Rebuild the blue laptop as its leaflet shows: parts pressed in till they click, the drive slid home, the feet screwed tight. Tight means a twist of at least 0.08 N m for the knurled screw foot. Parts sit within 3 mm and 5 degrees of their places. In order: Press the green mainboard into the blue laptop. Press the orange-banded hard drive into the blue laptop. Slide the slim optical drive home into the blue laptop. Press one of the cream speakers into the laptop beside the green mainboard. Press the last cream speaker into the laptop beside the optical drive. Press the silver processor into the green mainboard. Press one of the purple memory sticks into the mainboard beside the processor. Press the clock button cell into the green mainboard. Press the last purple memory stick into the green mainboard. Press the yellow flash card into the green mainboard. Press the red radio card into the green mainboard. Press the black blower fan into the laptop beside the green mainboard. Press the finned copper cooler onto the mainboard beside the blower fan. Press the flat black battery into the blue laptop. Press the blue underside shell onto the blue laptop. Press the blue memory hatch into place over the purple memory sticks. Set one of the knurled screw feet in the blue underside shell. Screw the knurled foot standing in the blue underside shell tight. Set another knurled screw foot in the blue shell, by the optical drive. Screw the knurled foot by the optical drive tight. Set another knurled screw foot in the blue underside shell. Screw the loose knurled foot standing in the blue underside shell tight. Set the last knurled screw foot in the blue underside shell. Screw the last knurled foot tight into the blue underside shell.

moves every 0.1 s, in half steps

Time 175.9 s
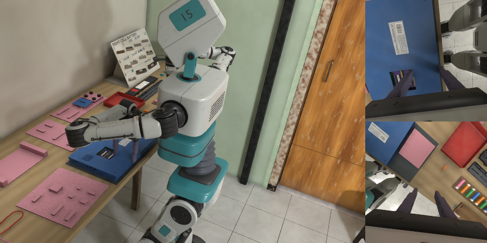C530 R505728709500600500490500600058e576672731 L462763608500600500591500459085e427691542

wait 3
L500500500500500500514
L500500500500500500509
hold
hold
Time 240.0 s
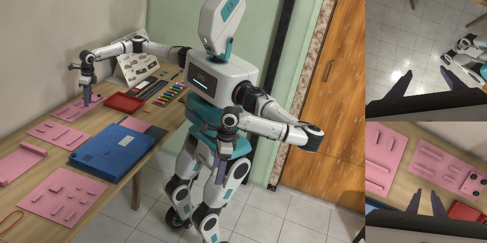C530 R400750704499600499505501600032e460677750 L559728549499600501499499600094e634671542

R508500583502418501500
R508500583502418501500
R508500585501418498500
R508500585501418498500
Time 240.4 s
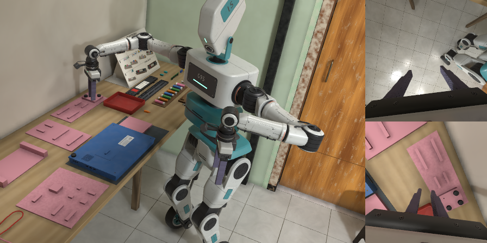C530 R402750722500600500446500584032e467675760 L559728549499600501499499600094e634671542

R508500585500418500500
R508500583500418500500
R507500581500422500500
R506502576500426500500
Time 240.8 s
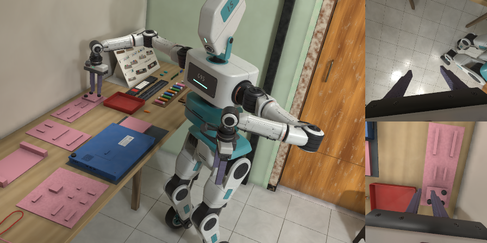C530 R404750741500600499407500538032e474673767 L559728549499600501499499600094e634671542

R506504568500434500500
R505510557502444501500
R505524541502458501500
R503536526500474500500
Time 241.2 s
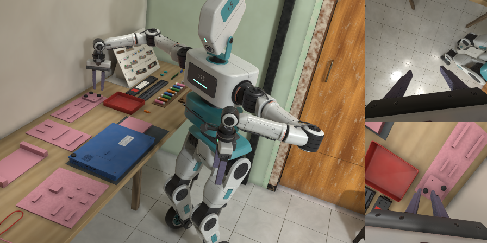C530 R405753753500600500400500496032e477671769 L559728549499600501499499600094e634671542

R501532513500488500500
R499522504
R500512500
hold
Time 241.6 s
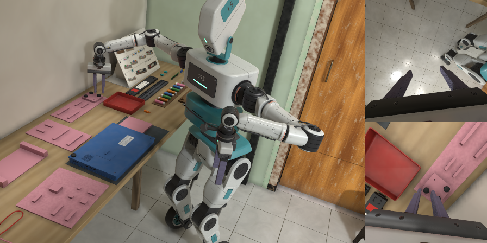C530 R405758755500600500400500491032e477672769 L559728549499600501499499600094e634671542

hold
R500500500
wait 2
R500506500500498500500
R498512499
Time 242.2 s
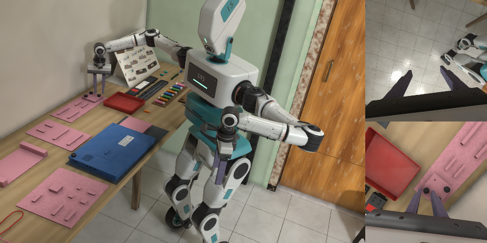C530 R405759755500600500400500490032e477672769 L559728549499600501499499600094e634671542

R498516499
R500518500
R500516500
R500514500
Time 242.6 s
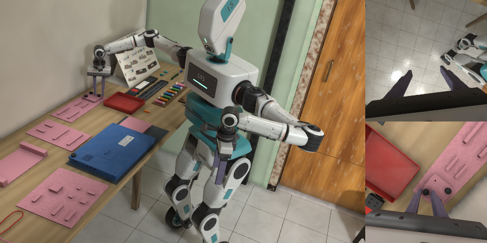C530 R405763755500600500400500490032e476673768 L559728549499600501499499600094e634671542

hold
R500504500501500498478
hold
hold
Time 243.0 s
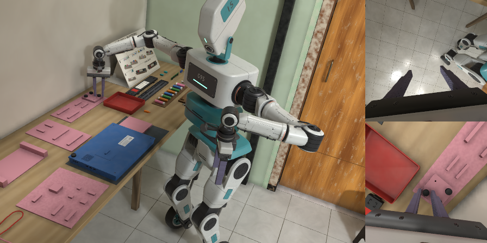C530 R405764755501600500400501490032e475673767 L559728549499600501499499600094e634671542

hold
hold
hold
R500498500
R500484500
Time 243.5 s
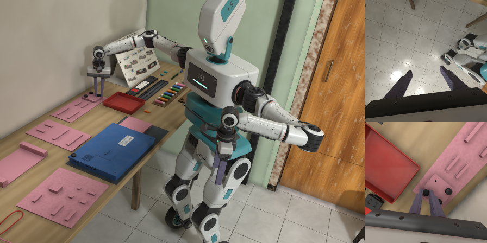C530 R405764755501600500400501490021e475673767 L559728549499600501499499600094e634671542

R501466498500498500500
R505450491500492500500
R510442480500482500500
R520456451500458500500
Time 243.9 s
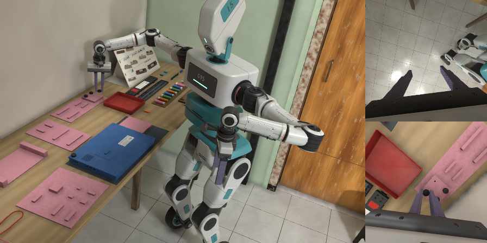C530 R406754753500600500401500483021e478671769 L559728549499600501499499600094e634671542

R529476425500436500500
R537492411500424500500
R537500409501420498500
R538502407499420498500
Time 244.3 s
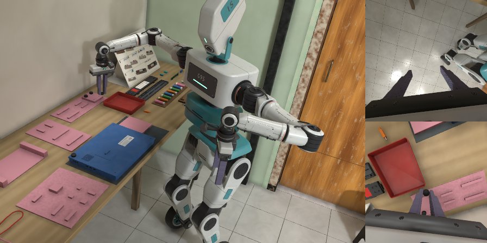C530 R413751735500600501424500434021e478671770 L559728549499600501499499600094e634671542

R538500407498420499500
R538500407498422499500
R537500409500422500500
R538500407501420498500
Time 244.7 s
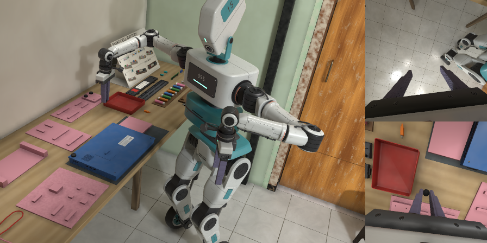C530 R421751714499600500476500403021e474672767 L559728549499600501499499600094e634671542

R538500407501420498500e465510468 Le498500499
R536500406498420499500e462508463
R536498408498422499500e461506460
R536502412501426498500
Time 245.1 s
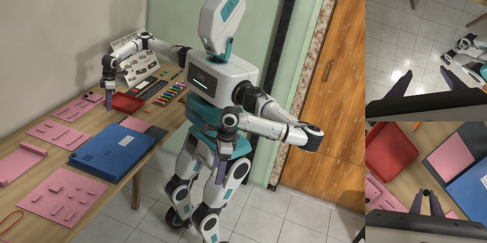C530 R430751694500600500536500407021e466675759 L559728549499600501499499600094e634671542

R533500418500430500500
R530500427498438499500
R525502438498446499500
R520504449498456499500
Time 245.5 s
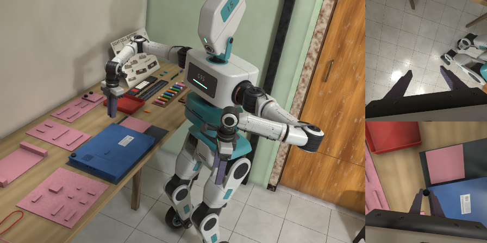C530 R436751677500600500575500434021e458677749 L559728549499600501499499600094e634671542

R515506461498468499500
R508512479500482500500
R502518494
R500512500
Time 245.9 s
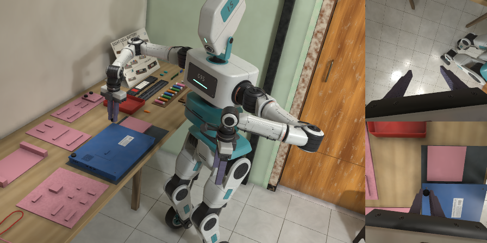C530 R438753672500600500585500447021e456678744 L559728549499600501499499600094e634671542

hold
hold
hold
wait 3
R503504505
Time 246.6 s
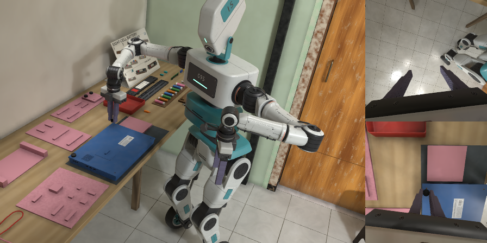C530 R438754672500600500585500447021e456679745 L559728549499600501499499600094e634671542

R506508510
R506510508
R501512502
R500512500
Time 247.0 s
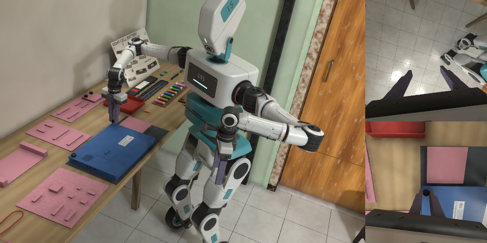C530 R439756674500600500585500447021e457679746 L559728549499600501499499600094e634671542

R500510500
R500510500
R500510500
R500510500
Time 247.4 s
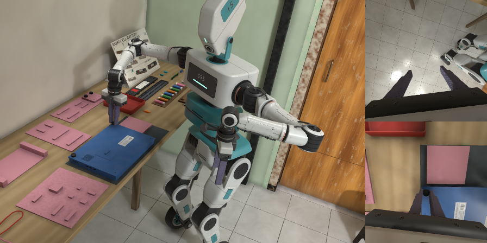C530 R439758673500600500585500447021e457680746 L559728549499600501499499600094e634671542

R500508500
R500506500
hold
hold
R500502500500544500500
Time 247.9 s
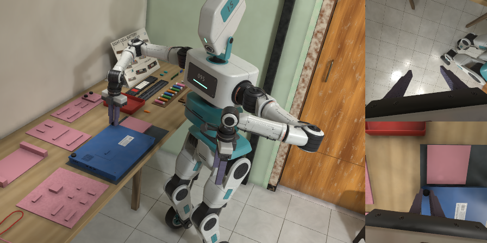C530 R439759673500600500585500447021e457680745 L559728549499600501499499600094e634671542

R500502500500588500500
R500502500498604499500
R500502500498606499500
R500502500501606498500e499494502
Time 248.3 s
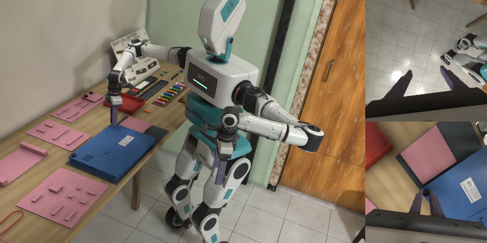C530 R439759673500600500528500404021e457681746 L559728549499600501499499600094e634671542

R500502500501604498500
R500502500500604500500
R500500500500606500500
R500500500500606500500
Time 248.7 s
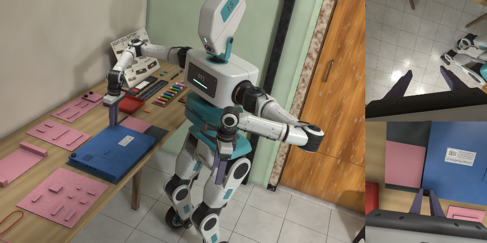C530 R439759673500600500451500413021e457681745 L559728549499600501499499600094e634671542

R500500500500604500500
R500500500500604500500
R500500500500606500500
R500500500500606500500
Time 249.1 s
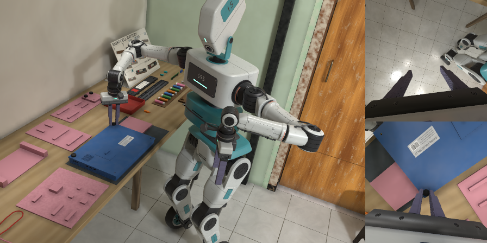C530 R439759673501600500403500474021e457682746 L559728549499600501499499600094e634671542

R500500500500604500500e501496504
R500500500500604500500
R500500500500604500500
R500500500500606500500
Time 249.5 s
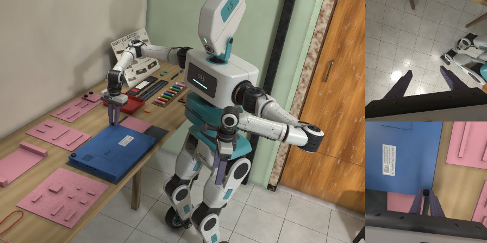C530 R439759673500600499414501551021e457682746 L559728549499600501499499600094e634671542

R500500500500606500500
R500500500500604500500
R500500500500604500500
R500500500500606500500
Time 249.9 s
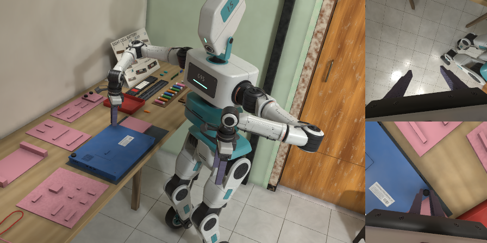C530 R439759673500600499476501597021e458683746 L559728549499600501499499600094e634671542

R500500500500606500500e499498498
R500500500500604500500
R500500500501604498500
R500500500501606498500
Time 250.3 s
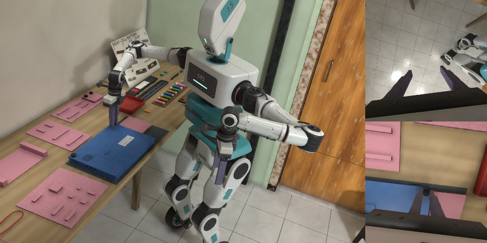C530 R439759673500600500553501585021e458683746 L559728549499600501499499600094e634671542

R500500500500606500500
R500500500502604499500
R500500500501598498500e499498498
R500500500500562500500
